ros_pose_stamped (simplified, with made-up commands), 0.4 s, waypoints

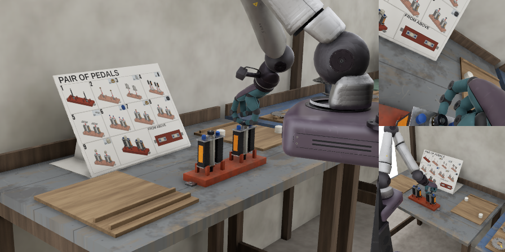R 342 -223 920, 0 0 -100, 82 -57 1, 5, tips 16 33 106, 23 60 108, 6 45 63, -10 41 57, -21 41 51. Base. Camera -82 1117 1261, 40 -89 -24, -91 -41 1
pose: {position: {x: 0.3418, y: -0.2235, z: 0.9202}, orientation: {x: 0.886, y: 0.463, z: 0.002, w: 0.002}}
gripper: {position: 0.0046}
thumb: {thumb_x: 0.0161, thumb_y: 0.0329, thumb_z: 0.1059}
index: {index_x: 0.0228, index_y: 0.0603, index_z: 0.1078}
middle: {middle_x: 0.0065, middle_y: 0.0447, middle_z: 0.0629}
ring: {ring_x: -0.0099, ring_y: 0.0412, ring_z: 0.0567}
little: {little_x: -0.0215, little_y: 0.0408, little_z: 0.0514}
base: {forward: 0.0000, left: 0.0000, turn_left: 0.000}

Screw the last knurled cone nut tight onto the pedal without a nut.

pose: {position: {x: 0.3418, y: -0.2223, z: 0.9204}, orientation: {x: 0.892, y: 0.452, z: 0.000, w: 0.002}}
gripper: {position: 0.0000}
thumb: {thumb_x: 0.0169, thumb_y: 0.0372, thumb_z: 0.1040}
index: {index_x: 0.0220, index_y: 0.0549, index_z: 0.1054}
middle: {middle_x: 0.0065, middle_y: 0.0448, middle_z: 0.0630}
ring: {ring_x: -0.0099, ring_y: 0.0432, ring_z: 0.0557}
little: {little_x: -0.0214, little_y: 0.0418, little_z: 0.0504}
base: {forward: 0.0001, left: 0.0001, turn_left: 0.000}
